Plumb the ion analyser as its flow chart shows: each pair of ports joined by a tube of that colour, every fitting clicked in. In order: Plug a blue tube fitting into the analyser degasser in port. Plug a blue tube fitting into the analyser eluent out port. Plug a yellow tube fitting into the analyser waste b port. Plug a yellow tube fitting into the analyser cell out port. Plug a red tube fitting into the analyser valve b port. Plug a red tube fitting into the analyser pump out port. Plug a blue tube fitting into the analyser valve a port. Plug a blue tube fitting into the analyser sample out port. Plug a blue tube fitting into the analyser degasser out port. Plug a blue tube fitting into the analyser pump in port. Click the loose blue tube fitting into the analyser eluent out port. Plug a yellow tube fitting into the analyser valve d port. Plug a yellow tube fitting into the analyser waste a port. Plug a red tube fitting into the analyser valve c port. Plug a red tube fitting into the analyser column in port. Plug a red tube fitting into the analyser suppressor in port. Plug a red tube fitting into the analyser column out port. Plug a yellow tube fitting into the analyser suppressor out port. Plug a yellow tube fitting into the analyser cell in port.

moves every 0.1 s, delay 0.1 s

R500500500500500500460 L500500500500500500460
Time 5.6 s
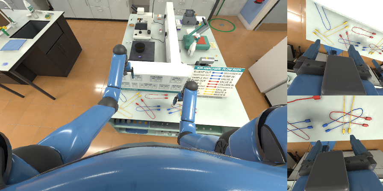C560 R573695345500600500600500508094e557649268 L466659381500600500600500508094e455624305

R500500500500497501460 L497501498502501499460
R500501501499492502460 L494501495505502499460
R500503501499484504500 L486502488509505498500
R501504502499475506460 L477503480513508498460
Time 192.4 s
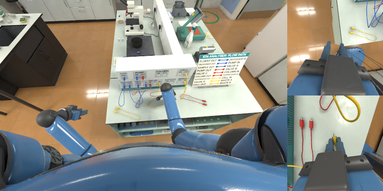C560 R561702356539592509548488413015e549648271 L403662315511587549598500478029e448651238

R519493525495466492500
R519493525495467491500
R520493526495468489500
R520492529495468488500
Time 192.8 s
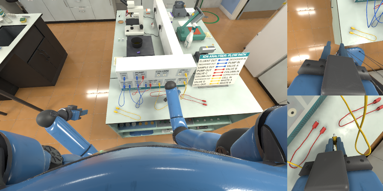C560 R570699367541588523582475448015e551648274 L403662315511587549598500478029e448651238

R520492531495469488500
R518494532495472488500
R515495532496476489500
R510496526497484492500
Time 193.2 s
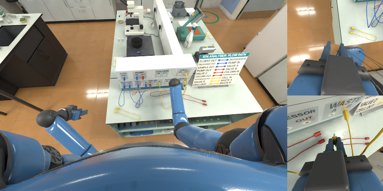C560 R578696381543583536590457492015e553646280 L403662315511587549598500478029e448651238

R504498518499492496500
R501499508500497499500
R500499502
hold
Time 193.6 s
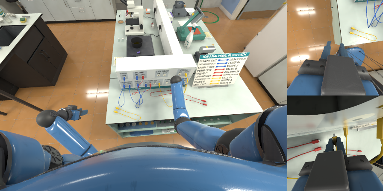C560 R581695389543581540586450507015e554644285 L403662314511587549598500478029e448651238

hold
R500499504
R500498508501500500500
R500499511
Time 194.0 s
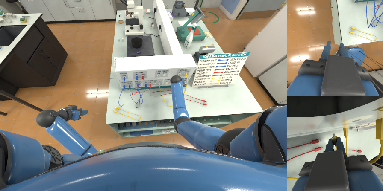C560 R581695390543581541586450507015e554643286 L403662315511587549598500478029e448651239

R499500512501500500500
R499499514500501500500
R499498516499501500500
R500500515503498500500
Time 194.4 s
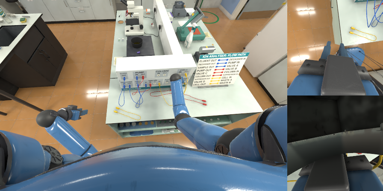C560 R581695394544581540586450506015e554641292 L403662315511586549598500478029e448651239

R501501513509495500500
R500499510507496500500
R500498509501499500500
R500498504499501500500
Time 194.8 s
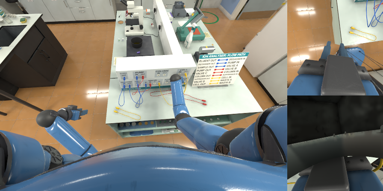C560 R581695396543579543586450507015e554641292 L403662315511586549598500478029e448651240

R500498498500501500500
R500498497500500500500
hold
hold
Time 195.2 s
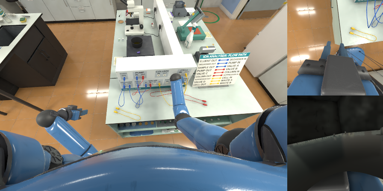C561 R581695393543580541586450507015e553641289 L403662314511587549598500478029e447651238

R499498498500500500514
hold
hold
hold
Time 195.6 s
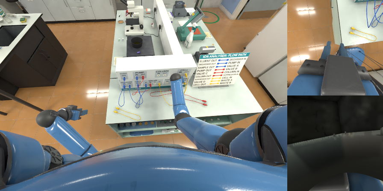C560 R581695394543581541586450507015e553641290 L403662314511587549598500478029e447651238

hold
hold
R501499499
R501493492
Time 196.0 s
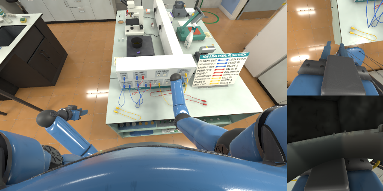C560 R581695394543580541586450507029e554642290 L403662315511587549598500478029e448651239

R501488484501502500500
R498490482503510503500
R494495484506520507500
R491500488508528509500
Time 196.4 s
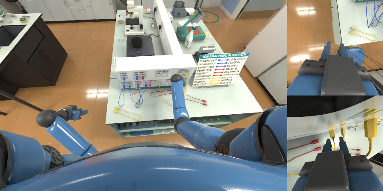C560 R581691388544581540588452500029e553644285 L403662315511587549598500478029e447651238

R490504491509532510500
R490507493510532510500
R490508493510533508500
R490509493511533507500
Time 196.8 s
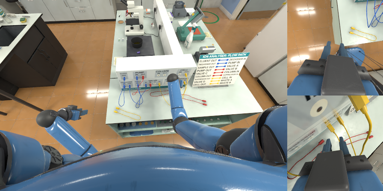C560 R577692384548583530583468455029e551643286 L403662315511587549598500478029e448651238

R489509495512533506500
R489511495511534505500
R489512496511533504500
R491513497510529503500
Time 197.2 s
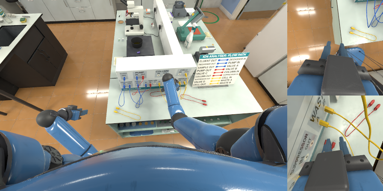C560 R571698381553583516546488412029e548640294 L403662315511587549598500478029e448651239

R492514498509524502500
R495512499506517501500
R497508499503510500500
R498503500502504500500
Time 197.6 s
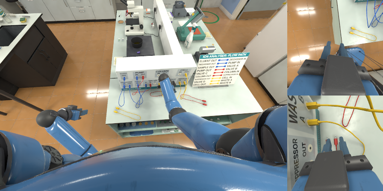C560 R569703380556583508517498401029e546637298 L403662315511587549598500478029e448651238

hold
hold
R500512500499501501500
R500523500499502501500
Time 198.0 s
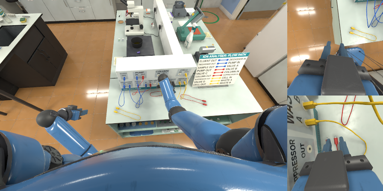C560 R568704380556583508513500401029e546636299 L403662315511587549598500478029e448651238

R499522501
R499517500
R500510500
R500504500
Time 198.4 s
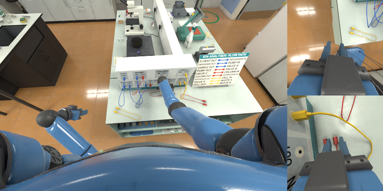C560 R568713380555583506511499401029e545633304 L403662314511587549598500478029e448651238

hold
hold
R500500500500500501472
hold
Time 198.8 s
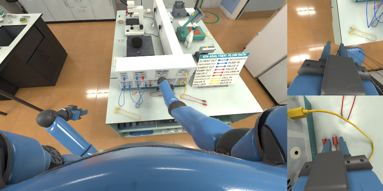C560 R568714380555583506512499401029e545632305 L403662315511587549598500478029e448651239

hold
hold
hold
hold
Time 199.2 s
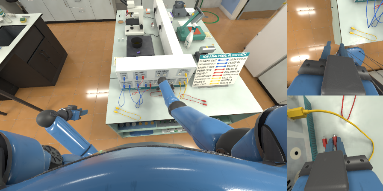C560 R568714380555584506512499401015e545632305 L403662315511587549598500478029e448651238

R500497500
R500484500
R500473500
R500480499
